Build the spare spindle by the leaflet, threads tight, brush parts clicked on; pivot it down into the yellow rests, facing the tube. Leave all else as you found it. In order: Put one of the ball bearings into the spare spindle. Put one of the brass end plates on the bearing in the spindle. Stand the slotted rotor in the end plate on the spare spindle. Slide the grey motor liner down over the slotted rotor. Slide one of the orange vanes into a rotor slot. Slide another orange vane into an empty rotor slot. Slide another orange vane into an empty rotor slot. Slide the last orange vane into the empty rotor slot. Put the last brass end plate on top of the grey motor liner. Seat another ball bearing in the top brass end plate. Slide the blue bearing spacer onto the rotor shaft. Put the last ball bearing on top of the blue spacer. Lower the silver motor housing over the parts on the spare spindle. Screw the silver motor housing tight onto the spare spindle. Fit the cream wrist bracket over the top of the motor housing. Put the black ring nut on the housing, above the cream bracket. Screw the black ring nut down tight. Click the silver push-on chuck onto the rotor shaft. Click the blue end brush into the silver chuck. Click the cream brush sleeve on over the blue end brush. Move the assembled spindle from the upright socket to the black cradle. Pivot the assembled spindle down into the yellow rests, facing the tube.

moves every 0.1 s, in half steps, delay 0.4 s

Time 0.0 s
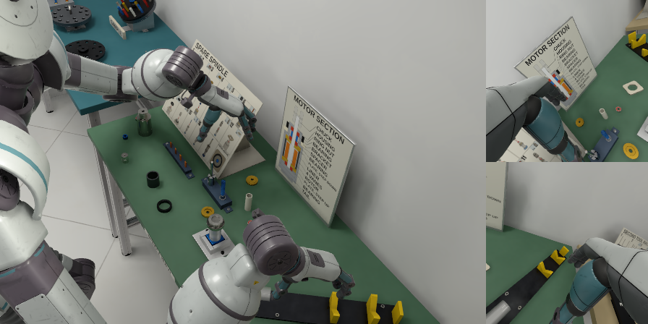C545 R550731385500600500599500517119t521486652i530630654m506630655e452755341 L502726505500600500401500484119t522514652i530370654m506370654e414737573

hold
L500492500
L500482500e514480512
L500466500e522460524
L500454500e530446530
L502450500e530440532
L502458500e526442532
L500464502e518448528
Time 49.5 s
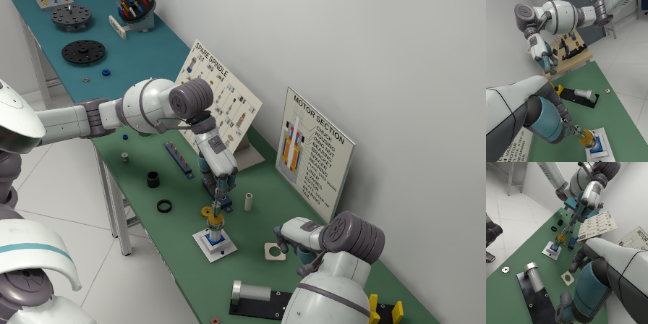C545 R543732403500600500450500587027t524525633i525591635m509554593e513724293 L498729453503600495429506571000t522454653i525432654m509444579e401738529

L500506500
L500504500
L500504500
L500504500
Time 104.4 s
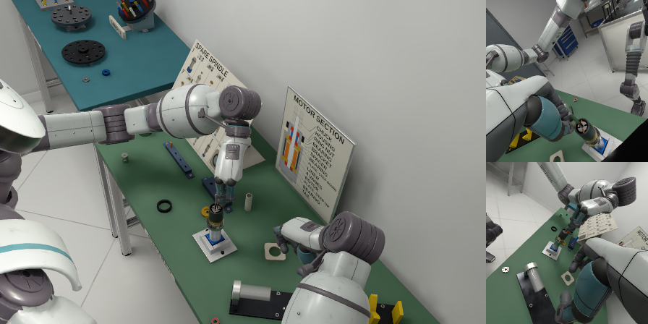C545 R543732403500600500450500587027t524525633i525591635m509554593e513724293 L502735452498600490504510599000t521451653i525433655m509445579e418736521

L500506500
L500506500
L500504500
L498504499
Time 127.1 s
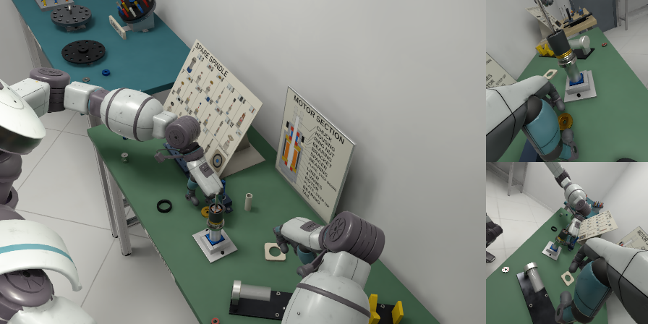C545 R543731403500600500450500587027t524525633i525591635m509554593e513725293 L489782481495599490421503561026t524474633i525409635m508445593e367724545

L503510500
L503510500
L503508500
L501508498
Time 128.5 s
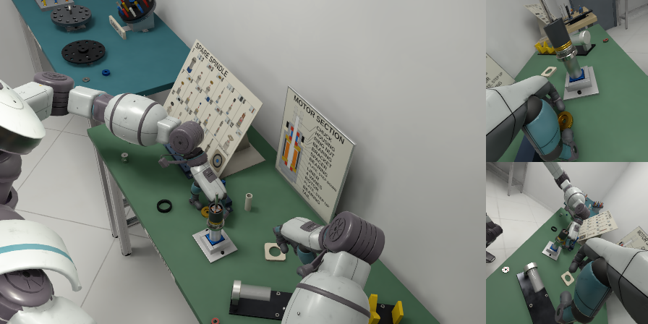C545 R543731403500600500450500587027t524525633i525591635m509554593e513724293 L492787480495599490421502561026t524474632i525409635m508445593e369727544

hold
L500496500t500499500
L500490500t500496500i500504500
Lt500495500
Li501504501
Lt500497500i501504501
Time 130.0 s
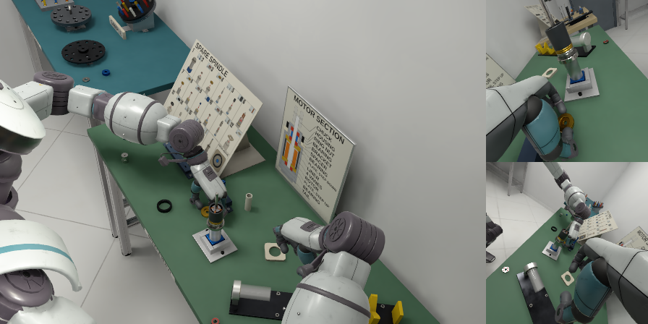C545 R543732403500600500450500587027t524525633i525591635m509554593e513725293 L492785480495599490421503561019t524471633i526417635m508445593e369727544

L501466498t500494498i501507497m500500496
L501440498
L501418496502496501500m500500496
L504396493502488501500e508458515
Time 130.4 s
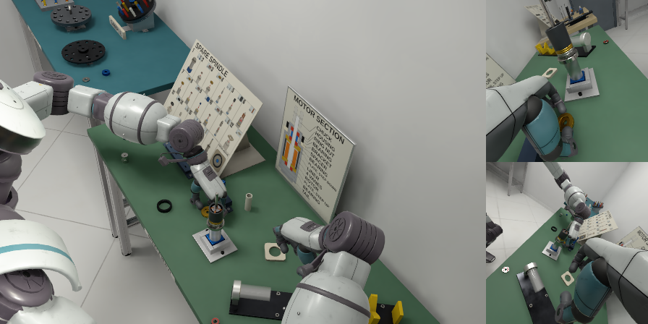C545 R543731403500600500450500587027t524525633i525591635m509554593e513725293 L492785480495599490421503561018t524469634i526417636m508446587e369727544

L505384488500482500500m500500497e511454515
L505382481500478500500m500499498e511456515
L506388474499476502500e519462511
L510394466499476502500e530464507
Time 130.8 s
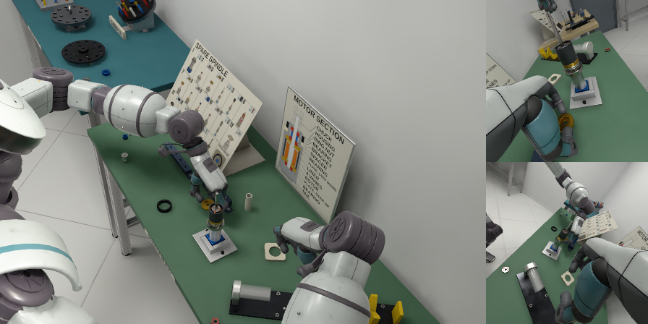C545 R543732403500600500450500587027t524525633i525591635m509554593e513725293 L492773480496599490420502560018t524469634i526417636m509446583e370723546

L512402461500476500500e540466505
L513412453500478500500
L513424446500480500500m500499499
L514440439500482500500
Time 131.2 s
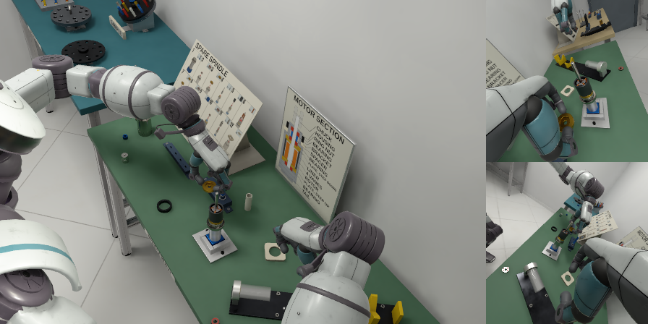C545 R543731403500600500450500587027t524525633i525591635m509554593e513725293 L493749476497599490412502547018t524469634i526417636m509445580e373713548

L515456435500484500500
L514478442500488500500
L511498452500492500500
L506516471
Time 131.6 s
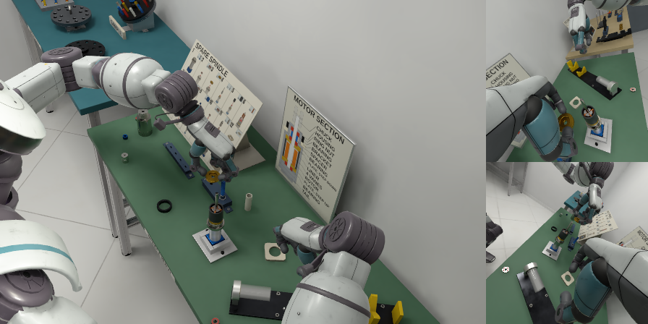C545 R543731403500600500450500587027t524525633i525591635m509554593e513725293 L495730466499599489405502531018t524469634i526417636m509445579e383707549

L502520488
L500514497
hold
hold
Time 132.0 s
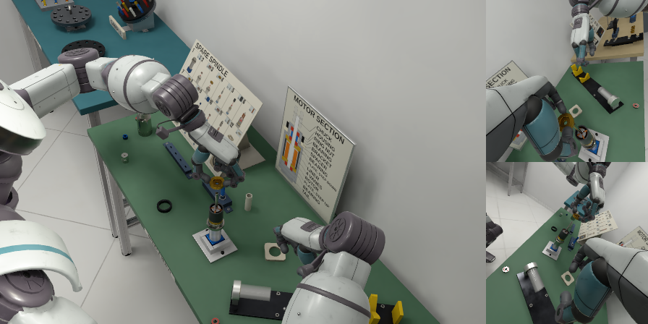C545 R543732402500600500450500587027t524525633i525591635m509554593e513725293 L498725454500599489402502522018t524469634i526417636m508444579e395706545

hold
L500502500499500502500e499494502
L499506502493500502500
L499508502492500504500
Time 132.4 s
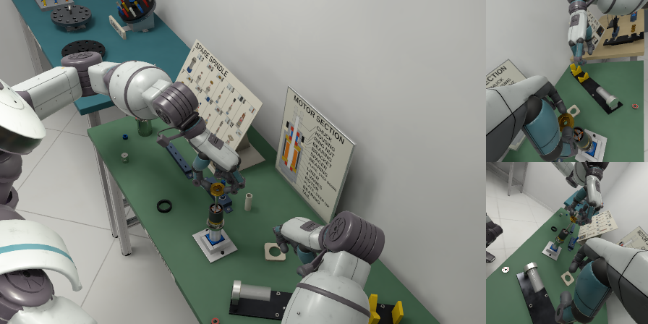C545 R543731403500600500450500587027t524525633i525591635m509554593e513725293 L498727452500599489402502522018t524469634i526417636m508444579e396708545

L499510502495500503500
L500506500
L500506500
L500504500
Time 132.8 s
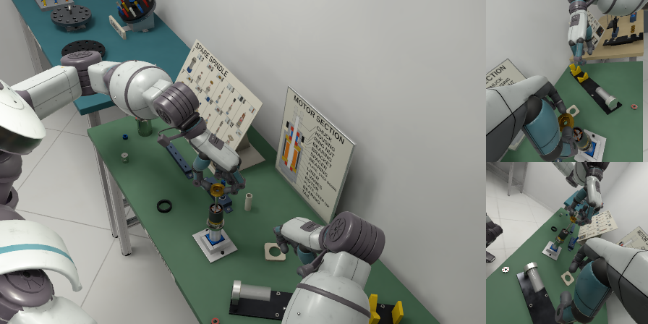C545 R543731402500600500450500587027t524525633i525591635m509554593e513725293 L498728452499599487402502522018t524469634i526417636m508444579e396708545

L500504500
L500506500
L500508500
L500510500
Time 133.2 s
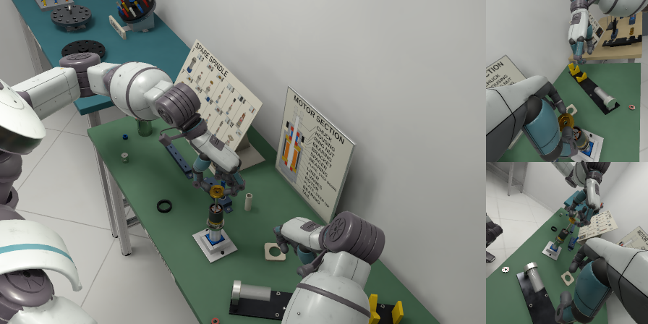C545 R543732403500600500450500587027t524525633i525591635m509554593e513725293 L498730452498599485402501522018t524469634i526417636m508444579e395709545

L498512499
L500512500
L500510500
L500510500
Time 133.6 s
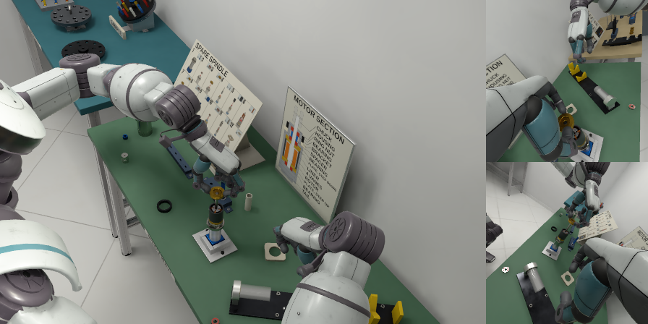C545 R543732403500600500450500587027t524525633i525591635m509554593e513725293 L498731452498599485402501522018t524469634i526417636m508444579e394710545

L500512500
L500512500
L499510502
L500510500
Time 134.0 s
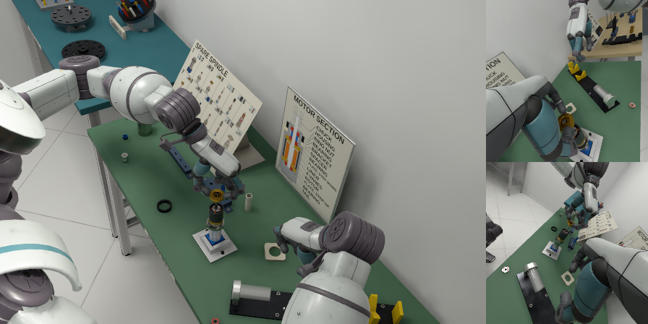C545 R543732403500600500450500587027t524525633i525591635m509554593e513725293 L498733452498599485402501522018t524469634i526417636m508444579e394711545

L500510500
L500510500
L500510500
L500512500
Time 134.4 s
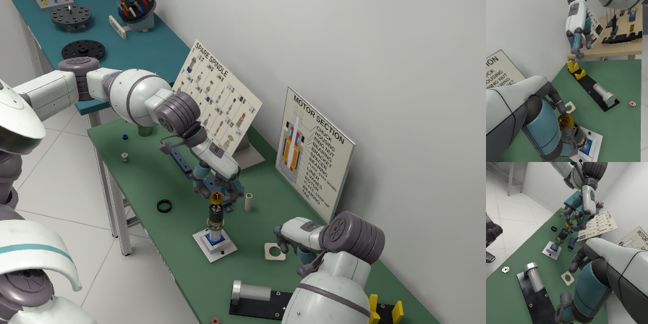C545 R543732403500600500450500587027t524525633i525591635m509554593e513725293 L498736452497599485402501522018t524469634i526417636m508444579e393713544

L500512500
L498510499
L498510499
L500512500
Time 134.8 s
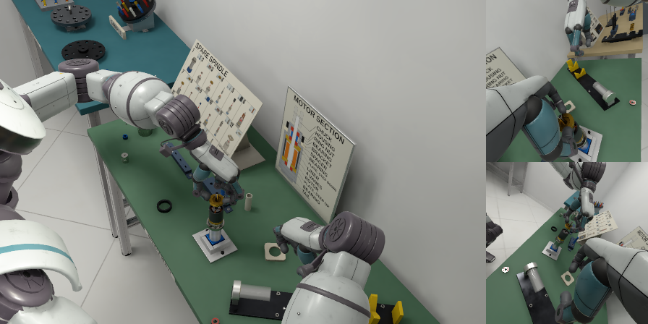C545 R543732403500600500450500587027t524525633i525591635m509554593e513725293 L498739452498599485402501522018t524469634i526417636m508444579e392714544

L500512500
L500512500
L500510500
L500510500
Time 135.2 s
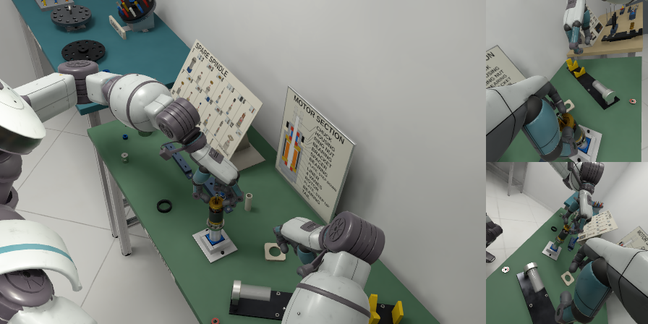C545 R543732403500600500450500587027t524525633i525591635m509554593e513725293 L498741452498599485402501522018t524469634i526417636m508444579e392715544

L500508500
L500506500
L500504500
L500504500
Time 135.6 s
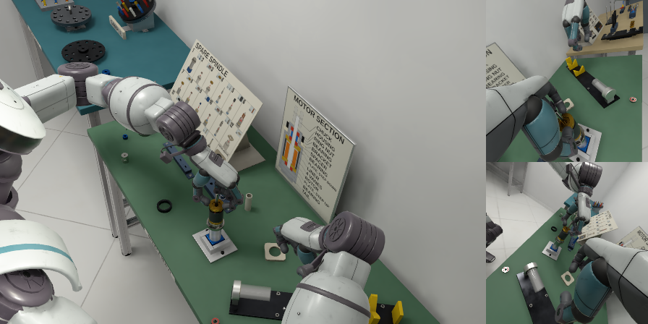C545 R543732403500600500450500587027t524525633i525591635m509554593e513725293 L498743452498599485402501522018t524469634i526417636m508444579e391717544

L500504500e497494503
L500500500e500500500
hold
hold
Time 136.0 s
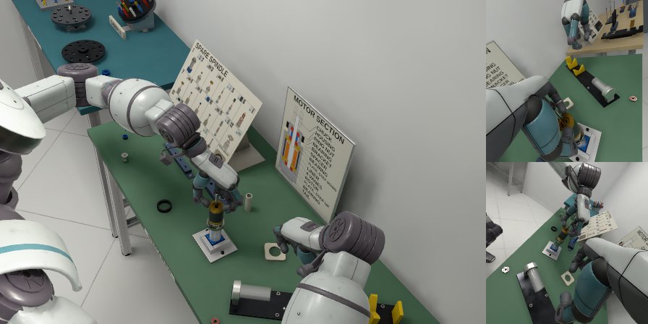C545 R543732403500600500450500587027t524525633i525591635m509554593e513725293 L498745452498599485402501522018t524469634i526417636m508444579e391717543

hold
hold
hold
R485512496500498500500t500503500i500497500 Lt500496498i501504499
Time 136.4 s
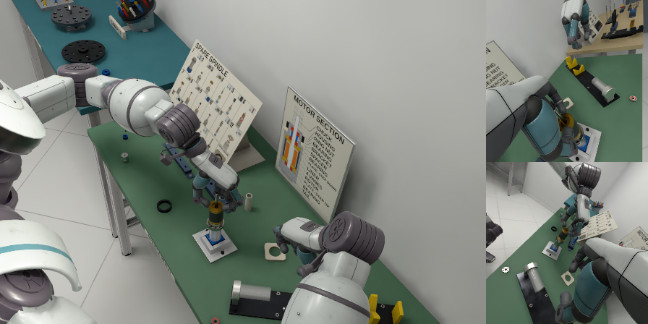C545 R543732403500600500450500587027t524525633i525591635m509554593e513725293 L498745452498599485402501522018t524469634i526417635m508444579e391717543

R469526490499496502500t500505500i500495500 L500498500t500499500i500501500
R450546482497492503500 Lt500501500i500499500
R432562475496488507500t500503500i500495500
R419576469495484509500t500502500i500496500 Lt500502500i500498500
R413584470494480511500 L500496500t500503500i499495500m500501505
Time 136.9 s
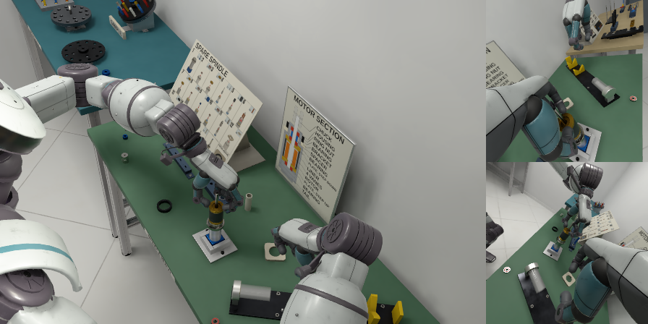C545 R541733402500600500449500586025t524527633i525590635m509554593e513725292 L498745452498599485402501522018t524469634i526417636m508444579e391717543

R412590469494478511500i500500501 L500478500t500505500i499494500m500500507
R413594470495480512500i500498500m500500499 L500460500t500503499m500500507
R421592473495482512500t500499500i500500501m500500501 L500442500m500500507
R433586478495484509500t500499500i500499500 L500430500500500500500m500501506
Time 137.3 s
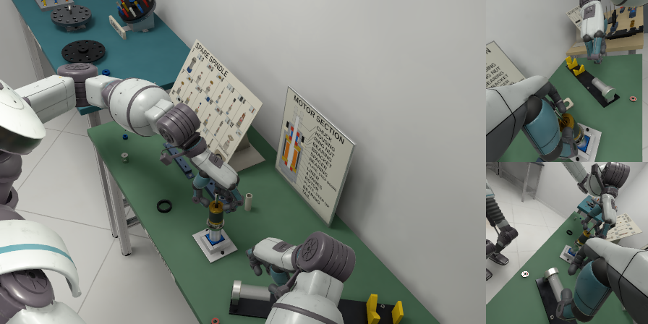C545 R524749396495600496439500580017t524531633i526584635m509554593e504729282 L498744452498599485402501522021t524471634i525414636m509444580e391717543

R450574482495486506500t500502500i500501500m500500501 L498436509m500501506
R463564488496490505500t500502500 L493448521500504500500
R478548492 L483458543501512498500
R490534497499498502500e494504495 L472466568504518498500e441468524
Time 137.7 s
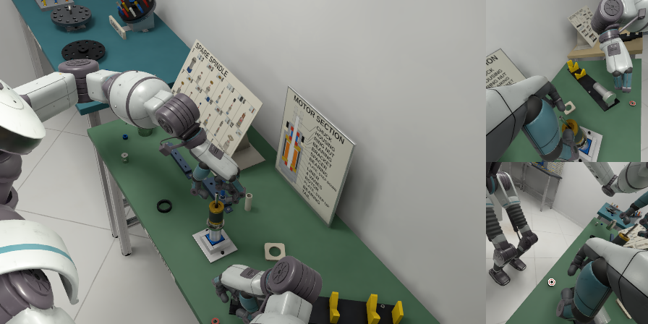C545 R508767390489599492430498571017t524531633i526583636m509554593e498733277 L498735452498599485402501522026t524474633i525410636m508445588e393714544

R496516499 L459474593504528498500e416470526
L452480611505536497500e406474523
R499500502 L449488621505540497500
L449498621508544496500
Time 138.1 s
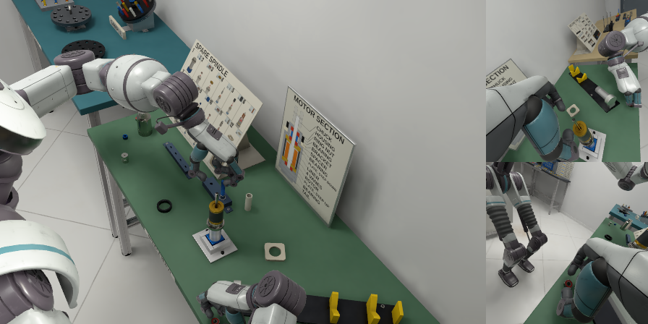C545 R501779388487599489426497567016t524533633i526584635m509554593e494736275 L495724459498599486404502527026t524474633i525410636m508445593e391708546

L449506621508544496500
L450512620507544498500
L452520614507540498500e446492502
L457526602507534498500e456494500
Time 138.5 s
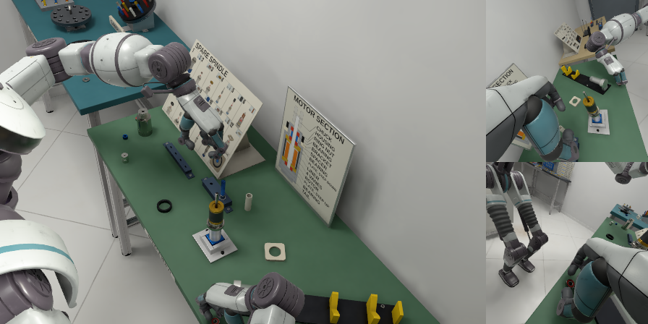C545 R501781388487598489426497567016t524533633i526584635m509554593e494736275 L485720482498600491414503552026t524474633i525410636m508445593e372703551

L464532582506524499500e467498499
L473536561504518501500
L484536538503510503500
L493528521503504503500
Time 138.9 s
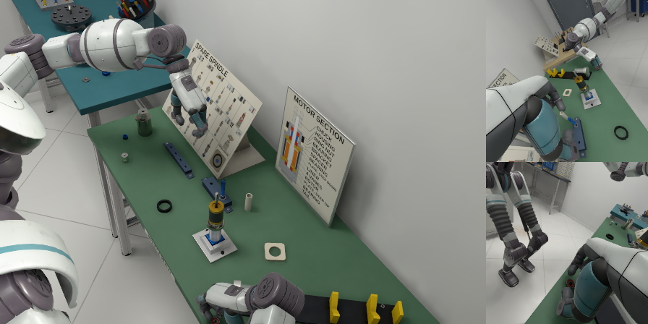C545 R501781388487598489426497567016t524533633i526584635m509554593e494737275 L475723507500600497434502575026t524474633i525410636m508445593e357702552

L496516507
L499506502
hold
hold
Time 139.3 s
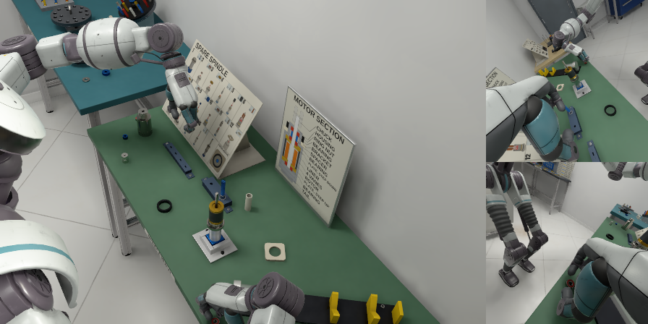C545 R501781388487598489426497567016t524533633i526584635m509554593e494737275 L470730518500600499443501582026t524474633i525410636m508445593e350702552

R500502503
R499506504
R496508507
R495506509
R498506509
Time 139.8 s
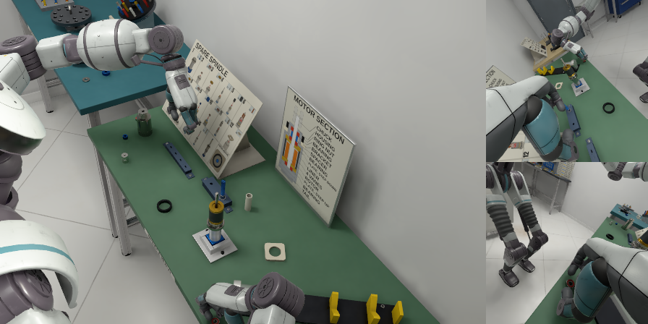C545 R501781388487598489426497567016t524533633i526584635m509554593e494737275 L470731519499600500443500582026t524474633i525410636m508445593e350703552

R498506509
R496508507
R498508506
R498510506
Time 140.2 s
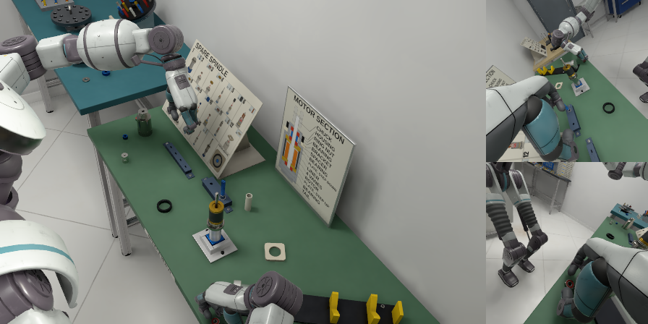C545 R500782389487598489426497567016t524533633i526584635m509554593e494738277 L470731519499600500443500582026t524474633i525410636m508445593e350703552

R498510506
R499510504
R500510503
R499510502
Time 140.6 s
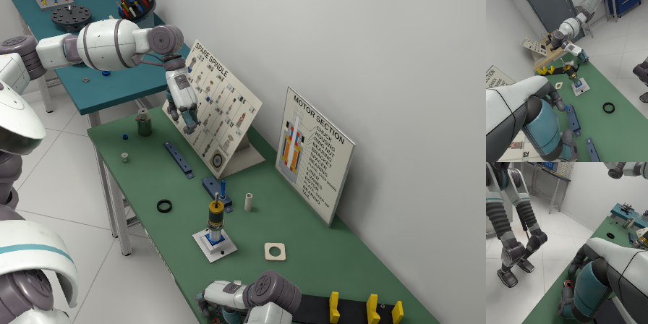C545 R500784391486598489426497567016t524533633i526584635m509554593e494740278 L470731519499600500443500582026t524474633i525410636m508445593e350703552

hold
R500504500
R500504500
R500500500
